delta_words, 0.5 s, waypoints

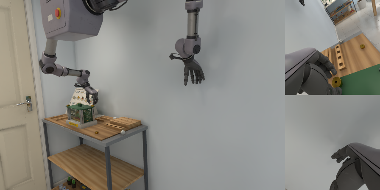R 274 87 1036, 0 100 0, 66 0 75, 96, tips 15 -12 123, 26 105 124, 5 106 125, -16 106 122, -40 102 103. L -427 261 1457, -2 100 0, -90 -2 43, 30, tips 16 -24 124, 22 -69 125, 5 -69 125, -12 -42 57, -28 -39 52. Base. Camera 453, -1 14 99, 100 4 0

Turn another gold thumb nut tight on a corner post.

R right 1 tipaway 0 L right 3 near 1 tipaway 1 ccw 62 tipright 1 open 3t500501500i500498500m500498500r500501508l500501506 B500500500
